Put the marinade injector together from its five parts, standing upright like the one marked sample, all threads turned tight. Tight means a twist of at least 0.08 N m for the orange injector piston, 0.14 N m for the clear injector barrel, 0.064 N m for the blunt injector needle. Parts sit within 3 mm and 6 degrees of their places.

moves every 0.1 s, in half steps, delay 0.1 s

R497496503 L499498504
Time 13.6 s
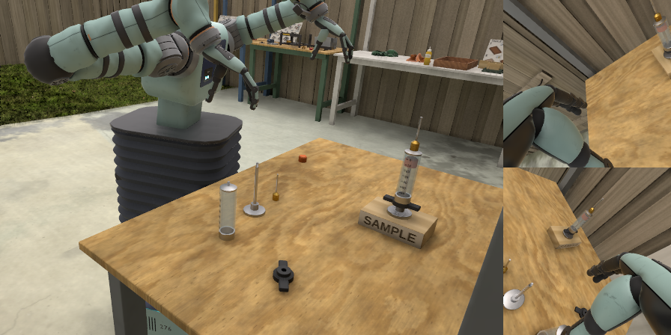C525 R495552445500600500596500472081t513490603i518589604m503590605e404535443 L562537527500600500404500528081t513510603i518411604m503410605e554503607

B499498500
B495492500
L497496500 B489484500
L490494496 B484475500
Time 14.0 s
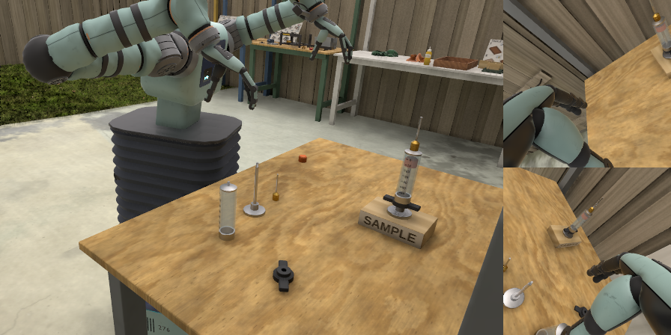C525 R494552445500600500596500472081t513490603i518589604m503590605e403535441 L561538526500600500404500528081t513510603i518411604m503410605e552503605

B480468500
B476462500
B472456500
R500498500 B469451500
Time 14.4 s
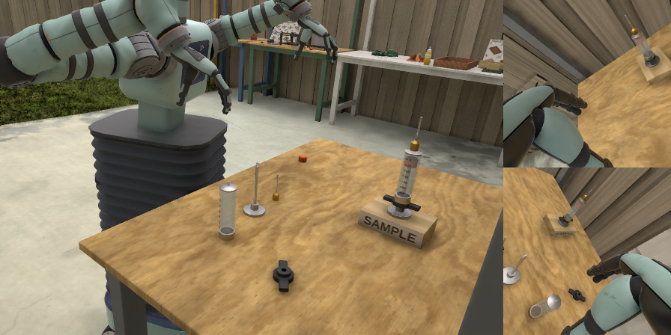C525 R479552432500600500596500472081t513490603i518589604m503590605e390535431 L546537513500600500404500528081t513510603i518411604m503410605e540503595

B467447500
B465444499
B464443499
B464442500
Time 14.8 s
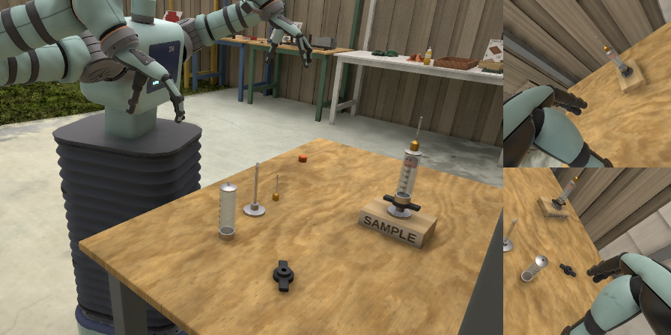C525 R458552413500600500596500472081t513490603i518589604m503590605e370535413 L525538494500600500404500528081t513510603i518411604m503410605e520503577

B465443500
B466446500
B468450500
B471455500
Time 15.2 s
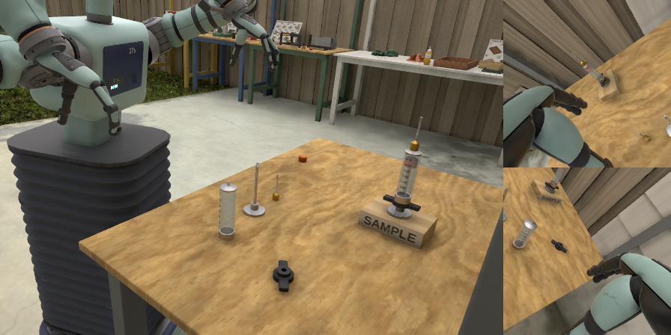C525 R436552394500600500596500472081t513490603i518589604m503590605e349535393 L503537475500600501404500528081t513510603i518411604m503410605e498503557

B474460500
B479466500
B484473500
B488481500
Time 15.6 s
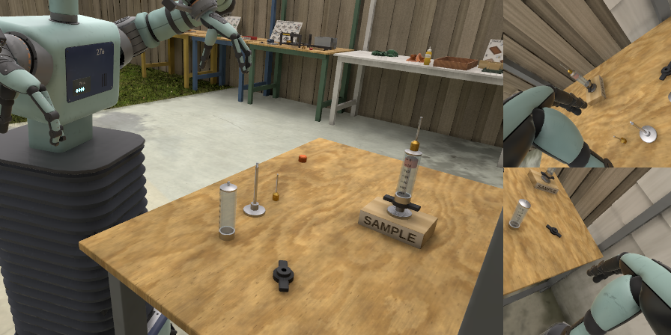C525 R421552381500600500596500472081t513490603i518589604m503590605e333535379 L488537462500600500404500528081t513510603i518411604m503410605e482503544

B493489500
hold
hold
hold
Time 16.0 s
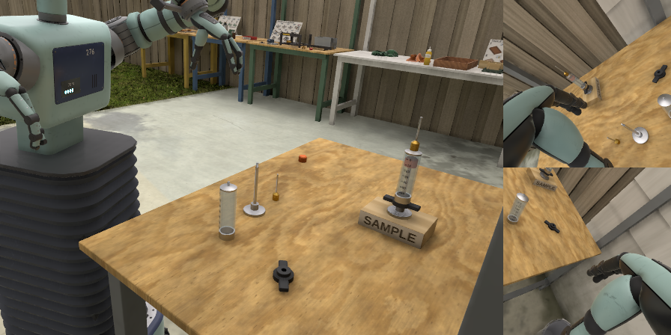C525 R418552378500600500596500472081t513490603i518589604m503590605e328534375 L485537459500600500404500528081t513510603i518411604m503410605e477503539

hold
hold
hold
hold
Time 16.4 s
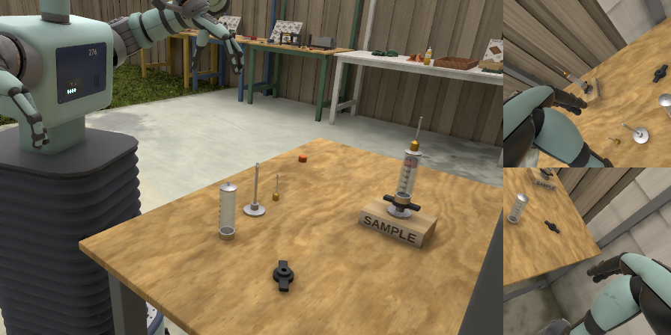C525 R418552378500600500596500472081t513490603i518589604m503590605e328535375 L485537459500600500404500528081t513510603i518411604m503410605e477503539

hold
hold
R500504503 L500504503e497494503
R499516501e501518501 L499518501e493492501
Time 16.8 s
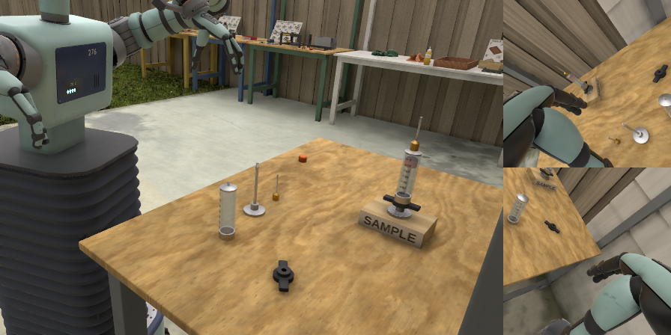C525 R418552378500600500596500472081t513490603i518589604m503590605e328535375 L485538459500600500404500528081t513510603i518411604m503410605e477503539

R499530501e504532501 L500532500e496500501
R501542501501500501500e504540501 L501542501501500501500e499510501
R503548503e503542503 L501548501e500516500
R500546503e501548504 L500548503e504524499
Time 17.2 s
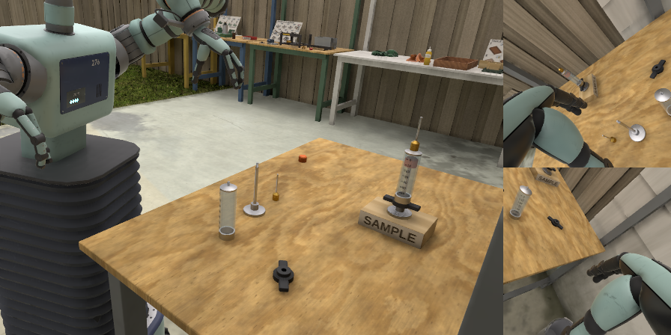C525 R419561378499600501596501472081t513490603i518589604m503590605e328541376 L486547459499600501404499528081t513510603i518411604m503410605e476503540

R499534501e501542504 L499534504e504522499
R497530503e503534503 L497528503e504522499
R497526503e503532503 L497526503e503522497
R499530504e504534504 L497530503499500501500e504524499
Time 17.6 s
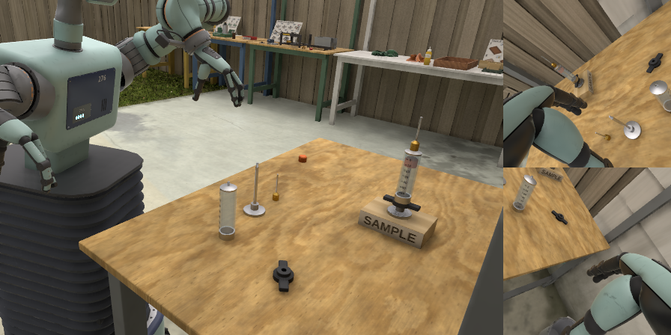C525 R419570378499600501596501472081t513490603i518589604m503590605e328551377 L486556459499600501404499528081t513510603i518411604m503410605e477508539

R500534503e504538504 L500534503e506526497
R500530503e503534506 L500530503e503524497
R497530503e501534507 L497530503e503524497
R497532503e501536510 L496530504e501526496
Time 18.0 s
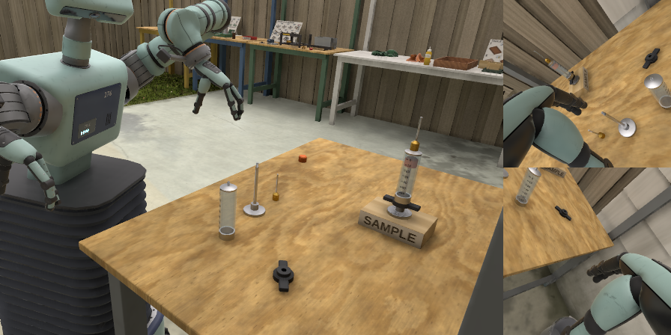C525 R419577378499600501596501472081t513490603i518589604m503590605e328558378 L486564459499600500404499528081t513510603i518411604m503410605e478513539

R497532503e500534511 L496530504e500524497
R496528504e500532514 L496526504501500499500e497524497
R496514504499500499500e498520516 L494510503500500497500e493514498
R494500503e496502513 L494498503e490498498
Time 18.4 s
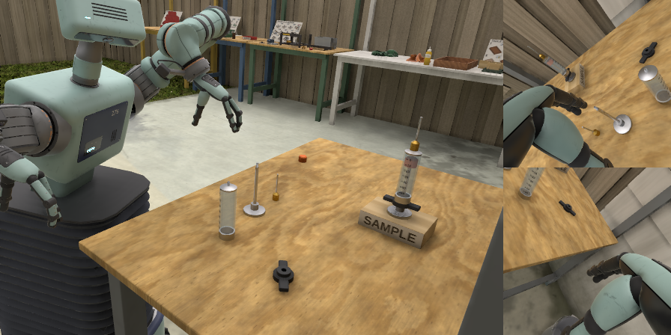C525 R419585378499600501596501472081t513490603i518589604m503590605e328566381 L486570459499600501404499528081t513510603i518411604m503410605e478518539

Re496492504
hold
L497502503
hold
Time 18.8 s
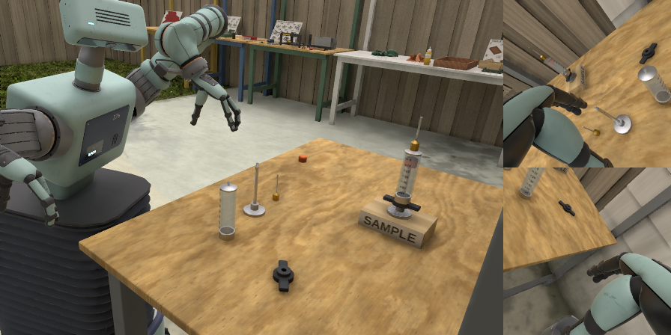C525 R418584378500600500596500472081t513490603i518589604m503590605e326566383 L485569459500600500404500528081t513510603i518411604m503410605e476517539

hold
R501498501501500499500
R504498501504502496500
R508498500510504493500e509518489
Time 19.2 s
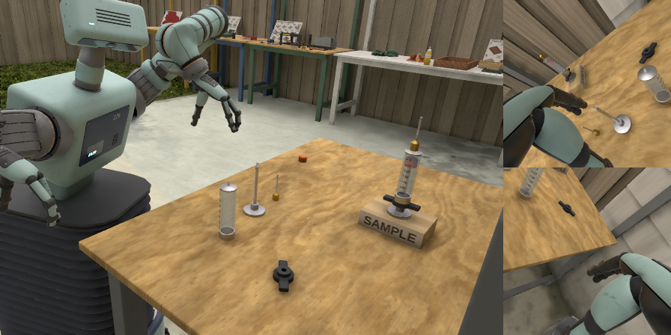C525 R419584378501600501596500471081t513490603i518589604m503590605e327567383 L485570459500600500404500528081t513510603i518411604m503410605e476518539

R516498499517504489500e514530483
R524500499522504485500e520538481
R531500498526506484500e523542478
R537498498530506482500e529546475
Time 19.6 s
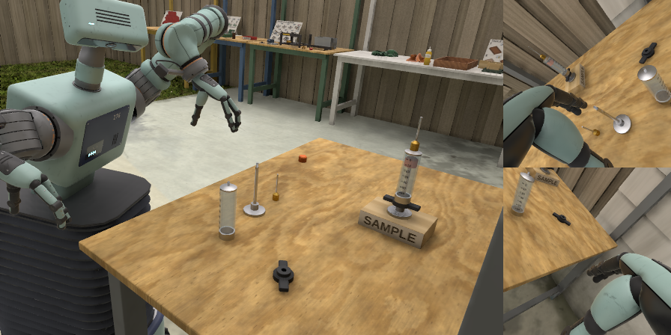C525 R423585378510598515595495468081t513490603i518589604m503590605e329572380 L485570459500600500404500528081t513510603i518411604m503410605e476518539

R545496501536506482500e540550470
R554496501540504481500e549554467
R561494503543504481500e559554469
R569490506544504483500e566552467
